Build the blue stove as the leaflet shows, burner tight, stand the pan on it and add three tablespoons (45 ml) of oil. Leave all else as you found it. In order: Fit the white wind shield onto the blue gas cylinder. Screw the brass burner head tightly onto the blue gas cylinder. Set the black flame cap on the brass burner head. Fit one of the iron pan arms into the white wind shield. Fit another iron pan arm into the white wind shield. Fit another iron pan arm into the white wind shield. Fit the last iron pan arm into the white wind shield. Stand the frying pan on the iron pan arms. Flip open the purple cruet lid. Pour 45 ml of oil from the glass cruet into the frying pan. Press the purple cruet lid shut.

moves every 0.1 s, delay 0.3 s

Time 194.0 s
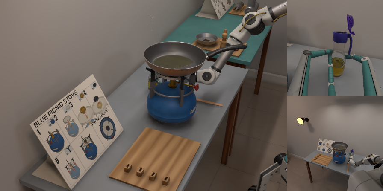C532 R514750696405514527531540586037t500485697i507541698m492484691e642681713

R502498500t500509498i492457494
Rt500508498i484466493m504517503
Rt500507499i474474492m503514503
Ri472478492m502512503
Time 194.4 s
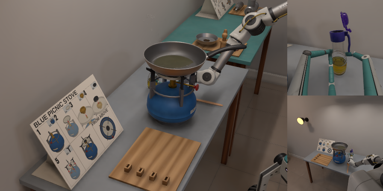C532 R514751696405514527530542586035t500483697i519534701m492486692e642682713

R502497500t500505499i472478492
Rm502511502
hold
hold
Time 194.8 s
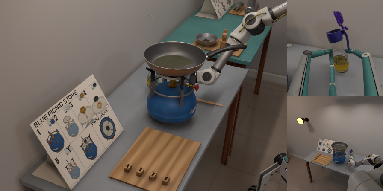C532 R514751696405514527530542585034t500484698i524533702m492489693e642681713

R502497500499501501500t501505499m503510502
R502497502497502501500
R502497503495502501500
R502496505493503501500t501506498m502510501
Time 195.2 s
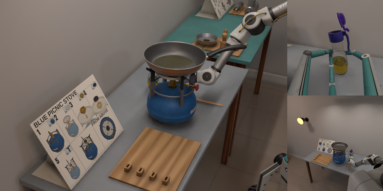C532 R514751696405514527530542585034t500484698i521534701m490489693e642681714

R502496505492503501500
R502496505492503501500
R502496505492503501500
R502497505493503501500t501505498m502509502
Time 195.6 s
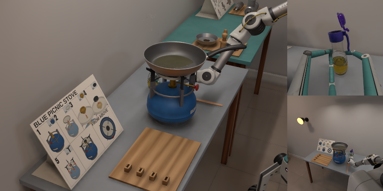C532 R515751698405515528532547582035t500484698i520534701m490488693e643681714

R502497506493503501500
R502497505493503501500
R502497505493502501500
R502497503495502501500t501506499i480475493m502508502
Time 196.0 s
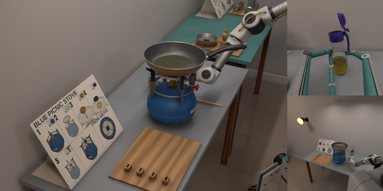C532 R515750700406517530535555576035t500484698i520534701m490488693e643681716

R502497502497501500500
hold
hold
hold
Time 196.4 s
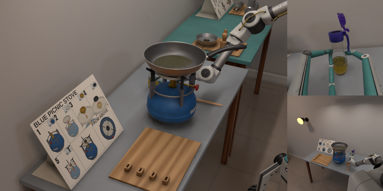C532 R515751702407518532536561570035t500483698i519534701m490488693e643681717

R502497498497501502500t501506498i481475493m500510502
R501497497493502503500t501504499i484475494m499512503
R501497496491502504500t501503499i485476495
R501497496490502504500t501503499i486476495m499513503
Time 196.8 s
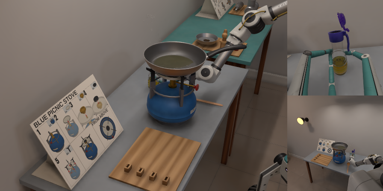C532 R515751702407519532537562569035t500483698i519534701m490487693e643681717

R501498497490502505500t501502499m499513503
R501498497490502505500i485477495m499513503
R501498497490502505500i485478495m499513503
R502497496491502504500e499501494
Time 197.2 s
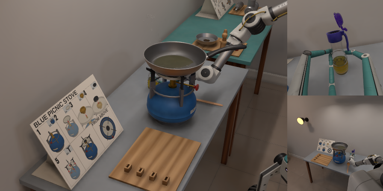C532 R515750701407519532536569563036t500482699i522532701m488489694e643681716

R502497497492502504500t500502500
R501497497493501503500
R501498498495501502500
Ri482480495m499512503
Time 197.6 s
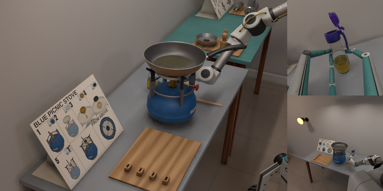C532 R515750700407518533533578553036t500482698i526530702m488490694e644683715

hold
hold
R501499497497501502500t500502500i486486497m498507502
R500499495493501503500t500501500i495495500m500503501
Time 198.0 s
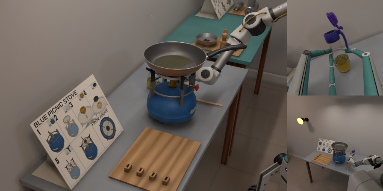C532 R515750700407517533532582547036t500481699i527529702m488491694e643682714

R499499492490502504500t500499500i501500500m500501500
R499498493490502504500i500501500m499501500
R499499493490502503500t500498500i499501499m498501500
R500499493491501503500t500497500i498502499m497501500
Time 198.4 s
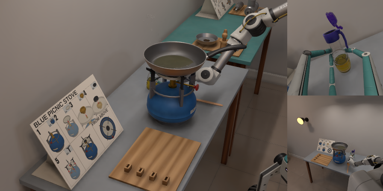C532 R514750699407517533531584545037t500481699i529529702m487491695e644683713

R499499493492501503500t500492500i500501499m493506501
R500498495493501503500t500484500i505498498m485517503
R500498496t500478500i510498497m482522504
Rt500475499i515499497m481521503
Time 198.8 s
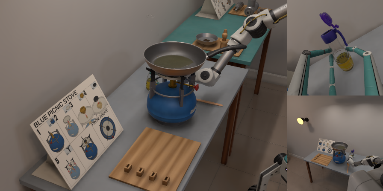C532 R514750697407517533529590534043t500479699i534530702m486492695e644684711

Rt500474498i515503499m483516501
Rt500481499i514506500m484513500
R502498499t500491501i511507501m486511501
Rt500500501i506503500m491507500
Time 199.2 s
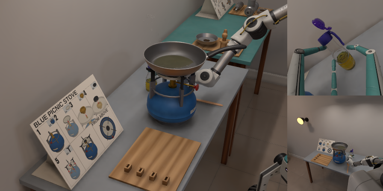C532 R513751695407517533527592528078t500454699i545528699m466515699e644685709

R503498499t500503501i501500500m496503500
Ri498498500
Ri497498500
Ri496498500
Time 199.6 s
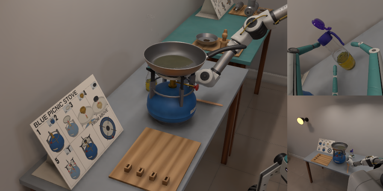C532 R513751695407517533527592528116t500436699i560535700m448530700e644685709

Ri496498500
Ri496498500
hold
R502497499
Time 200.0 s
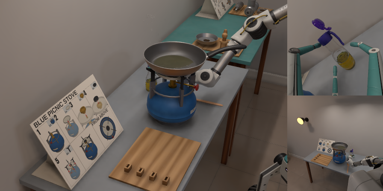C532 R513751695407517533527592528112t500438699i557533700m447530699e644685709

R507498498
R513497495
R524496493499499499500
R532493493498499497500
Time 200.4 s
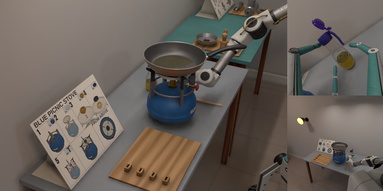C532 R513751695407517533527592528110t500438699i553531699m447530699e644685710

R538485499494497492500e509483557
R539474509491494488500e514473574
R532463525487491483500
R523458537486490480500
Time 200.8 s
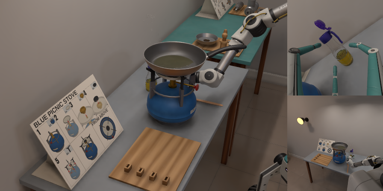C532 R520750693407519532528592527110t500438699i553531699m447530699e645683717

R509460545486490480500
R498466545488490481500
R492477533491493486500
R491487517495495492500
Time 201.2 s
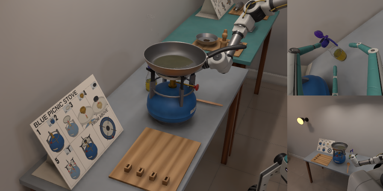C532 R531742699410539521543589518110t500438699i553531699m447530699e650671744

R494495504498498496500
hold
hold
hold
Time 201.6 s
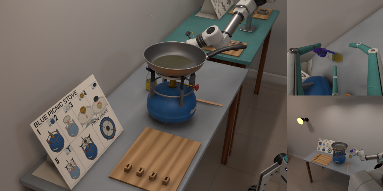C532 R530734711418556507557581513110t500438699i553531699m447530699e655657758

hold
hold
hold
R501499500
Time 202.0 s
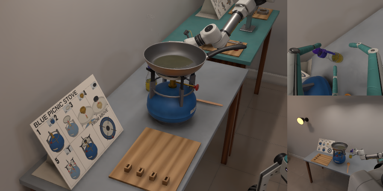C532 R529734711418557506558581513110t500438699i553531699m447530699e654657758

R501500499
hold
R501499499
hold
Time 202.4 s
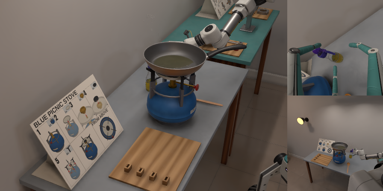C532 R529734711418557506558581513110t500438699i553531699m447530699e654657758

hold
R501499499
R500500497
R500502495
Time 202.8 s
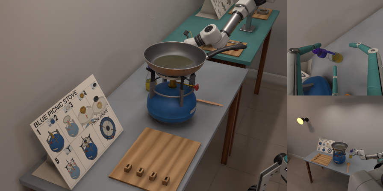C532 R529735711418557506558581513110t500438699i553531699m447530699e654657757

R499503494
R499503495
R499503495
R499503495
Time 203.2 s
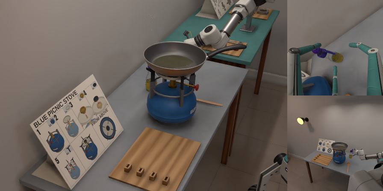C532 R528735710418557506558581513110t500438699i553531699m447530699e654658757

R499501494
R498498494
R497496494
R497495494
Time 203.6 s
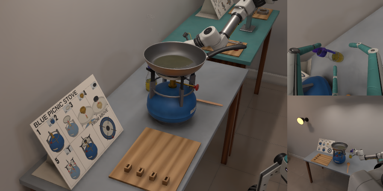C532 R528737709418557506558581513110t500438699i553531699m447530699e653659755

R497496494
R497496494
R497496494
R497497493
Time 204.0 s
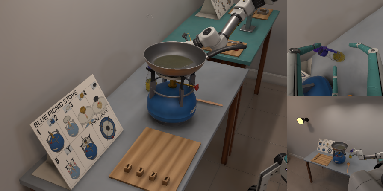C532 R526737707418557506558581513110t500438699i553531699m447530699e652659754

R497498493
R497499493
R497499494
R497499494
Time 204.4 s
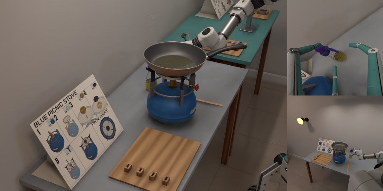C532 R525736705418557506558581513110t500438699i553531699m447530699e651659752

R497500494
R497500494
R497500494
R497500493
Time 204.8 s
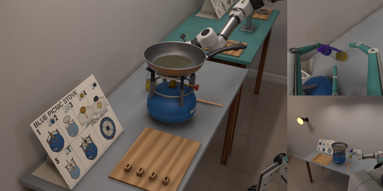C532 R523736703418557506558581513110t500438699i553531699m447530699e649660750

R497500493
R497501493
R498501494
R499502495
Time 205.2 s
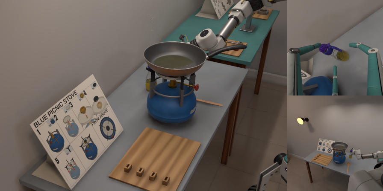C532 R522737701418557506558581513110t500438699i553531699m447530699e648661748

R500503497
R500504498
R501505499
R501506499
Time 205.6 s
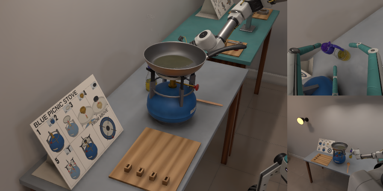C532 R521738699418557506558581513110t500438699i553531699m447530699e647662746

R501507499t500503501
R501508499t500505501
R502510500t500507501
R502511501t500509501
